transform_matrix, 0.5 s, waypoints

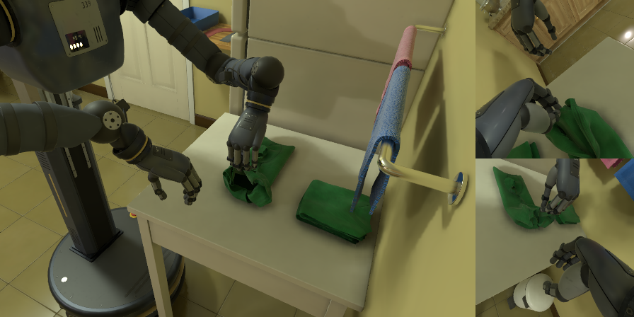R 457 -130 928, 1 0 -100, 77 64 0, 34, tips 15 22 124, 21 71 125, 4 71 125, -12 71 122, -28 74 109. L 522 48 919, 0 10 -100, 0 100 10, 0, tips 15 -47 121, 21 -58 125, 4 -56 123, -12 -54 122, -27 -57 110. Base. Camera 802 -524 1422, -36 71 -61, 88 47 4
right matrix: -0.643 0.766 0.007 0.457 0.766 0.643 -0.004 -0.130 -0.007 0.003 -1.000 0.928; gripper: 0.034; thumb: 0.015 0.022 0.124; index: 0.021 0.071 0.125; middle: 0.004 0.071 0.125; ring: -0.012 0.071 0.122; little: -0.028 0.074 0.109
left matrix: -1.000 0.000 -0.001 0.522 0.000 0.995 0.097 0.048 0.001 0.097 -0.995 0.919; gripper: 0.000; thumb: 0.015 -0.047 0.121; index: 0.021 -0.058 0.125; middle: 0.004 -0.056 0.123; ring: -0.012 -0.054 0.122; little: -0.027 -0.057 0.110
base: 0.000 0.000 0.000

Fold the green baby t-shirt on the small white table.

right matrix: -0.643 0.766 0.007 0.458 0.766 0.643 -0.003 -0.130 -0.007 0.003 -1.000 0.928; gripper: 0.033; thumb: 0.015 0.023 0.124; middle: 0.004 0.070 0.125; little: -0.028 0.073 0.109
left matrix: -1.000 -0.009 -0.012 0.523 -0.010 0.990 0.142 0.017 0.010 0.142 -0.990 0.887; thumb: 0.017 -0.056 0.117; index: 0.020 -0.050 0.122; middle: 0.004 -0.055 0.123; ring: -0.012 -0.055 0.122
